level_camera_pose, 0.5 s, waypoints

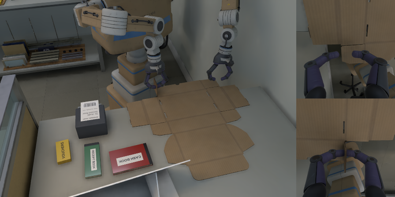R 21 790 938, 4 98 -17, -98 0 -22, 0, tips 0 -9 129, 0 5 130. L 331 801 1004, -10 97 -21, -96 -15 -23, 30, tips 0 23 130, 0 -23 131. Base. Camera 832, -1 67 74, 100 2 0
R505698485504598483402500478000t500500500i500500500 L583700501490597479404485477030t500500500i500500500 B500500500

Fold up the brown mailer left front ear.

R505698484504598483403500477000t500516487i500473475 L583701502485596478405480478033t500502500i500499501
